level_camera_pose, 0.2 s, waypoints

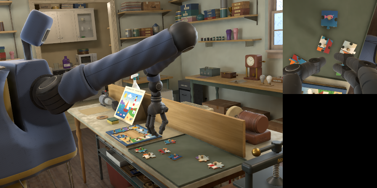R 51 532 1543, -2 100 0, -81 -2 -59, 17, tips 0 -21 177, 15 19 178, -15 18 178. Base. Camera 656, -2 20 98, 100 8 0
R513633636498600500419498441017t500500500i500500500m500500500 B500500500

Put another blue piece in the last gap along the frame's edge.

R522637624499600499434499425017
